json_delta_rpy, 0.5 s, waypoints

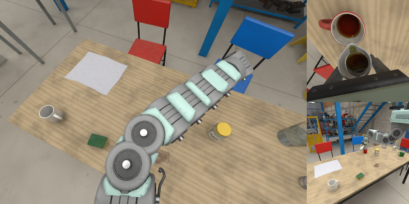R 743 64 863, -4 41 -91, -100 -9 0, 75. Base. Camera 271 32 1545, 36 22 -91, 53 -85 0

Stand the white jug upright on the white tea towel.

{"arm": {"position": {"x": 1.2, "y": -4.9, "z": 3.3}, "rotation": {"roll": -11.8, "pitch": -1.2, "yaw": 0.2}, "grip": 0.59}}
